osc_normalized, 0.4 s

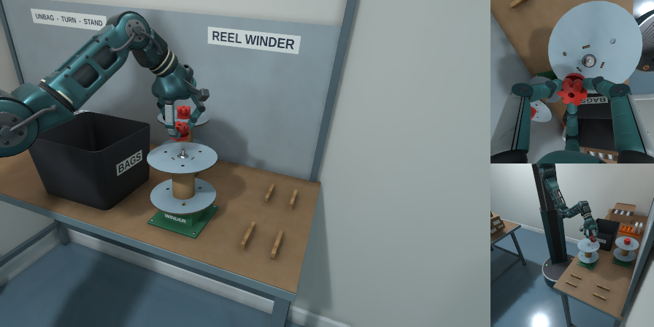R 559 216 250, 14 20 -97, -99 6 -13, 34, tips 0 -25 151, 23 13 152, -21 12 151. Base. Camera 389 -454 514, 42 78 -46, 89 -44 8

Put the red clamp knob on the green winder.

[-0.023, -0.214, 0.016, -0.017, -0.096, 0.203, 0.74, 0.000, 0.000, 0.000, 0.000, 0.000, 0.000, 0.000, 0.000, 0.000, 0.000, 0.000, 0.000]
